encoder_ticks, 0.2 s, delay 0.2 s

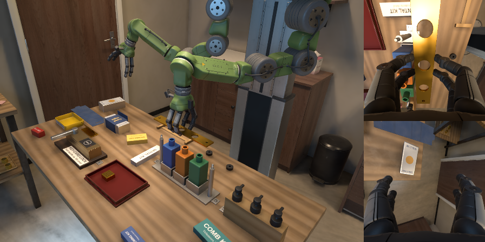R joints 62 -2 51 74 39 -116 57, 337 -674 1061, 22 -41 -88, 12 -89 44, 126, tips 18 -74 147, 18 74 147, -18 74 147, -18 -74 147. L joints -28 -4 76 30 46 -127 73, 492 -21 991, 0 0 -100, -100 0 0, 36, tips 18 26 146, 18 -27 146, -18 -26 146, -18 26 146. Torso joints 815. Base. Camera 1131 599 1496, -63 -62 -47, -71 71 3
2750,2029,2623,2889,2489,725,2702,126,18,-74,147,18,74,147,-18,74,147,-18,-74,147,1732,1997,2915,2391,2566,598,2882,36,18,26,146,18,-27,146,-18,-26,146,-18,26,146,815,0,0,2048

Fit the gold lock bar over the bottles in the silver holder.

2751,2029,2622,2889,2489,725,2701,126,18,-74,147,18,74,147,-18,74,147,-18,-74,147,1843,2079,2866,2362,2566,592,2775,21,18,10,141,18,-4,139,-18,-2,137,-18,3,138,815,0,0,2048
